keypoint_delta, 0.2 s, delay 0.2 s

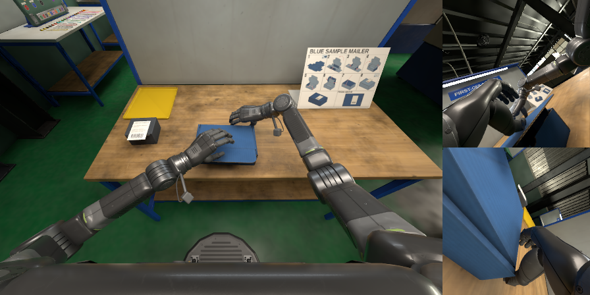R 94 521 535, -21 90 38, -97 -22 -2, 72, tips 15 3 124, 21 91 125, 4 90 125, -13 91 122, -27 91 108. L 16 420 323, 69 53 50, -46 85 -26, 46, tips 14 -17 124, 21 -78 125, 4 -78 125, -12 -79 122, -28 -80 109. Base. Head 0 52. Camera 1427, 0 79 61, 100 0 0

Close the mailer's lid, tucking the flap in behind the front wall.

R500500499495499500504501500t500500500i500500500m500500500r500500500l500501500 L499545494499505498503497500t501502501i500499500m500500500r500501500l500500500 B500500500
